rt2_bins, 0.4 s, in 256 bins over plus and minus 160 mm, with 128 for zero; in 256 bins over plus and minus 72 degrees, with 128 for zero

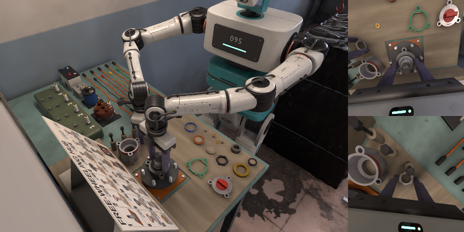R 471 -195 824, 0 0 -100, -89 -46 0, 56. L 573 -7 909, 0 0 -100, 10 100 0, 61. Base. Camera 919 358 1602, -56 -47 -68, -65 76 1

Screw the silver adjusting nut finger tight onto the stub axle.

0 128 128 126 128 128 128 178 128 128 128 128 128 128 134 128 128 128
